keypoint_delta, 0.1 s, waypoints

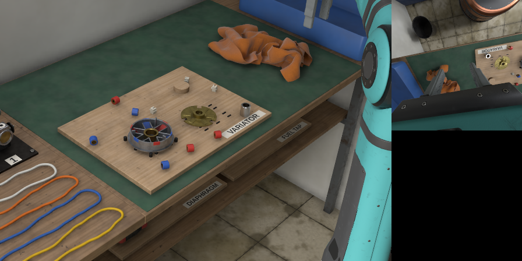R 329 650 1383, 0 100 0, -64 0 -77, 60. Camera 893, 4 58 81, 100 -7 0

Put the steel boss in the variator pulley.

R459526478492501484506501519
